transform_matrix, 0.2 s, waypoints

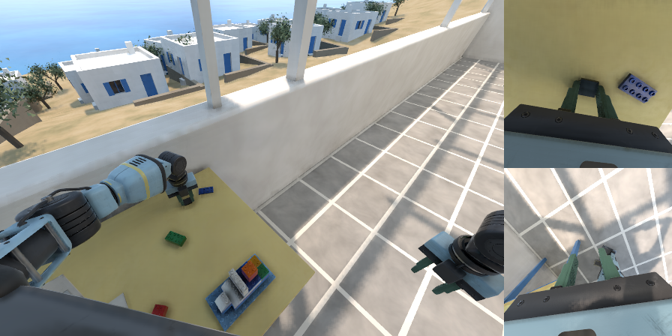R 388 -373 146, 1 0 -100, -81 -58 -1, 39. L 588 364 12, 0 0 -100, 64 -76 0, 31. Base. Head 10 44. Camera 170 15 647, 71 13 -69, 18 -98 0
right matrix: 0.584 -0.812 0.009 0.388 -0.812 -0.584 -0.002 -0.373 0.006 -0.006 -1.000 0.146; gripper: 0.039
left matrix: 0.765 0.645 0.004 0.588 0.645 -0.765 -0.003 0.364 0.001 0.005 -1.000 0.012; gripper: 0.031
base: 0.000 0.000 0.000
head: 0.180 0.760

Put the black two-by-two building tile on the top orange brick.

left matrix: 0.765 0.644 0.004 0.588 0.644 -0.765 -0.003 0.364 0.002 0.005 -1.000 0.015; gripper: 0.000
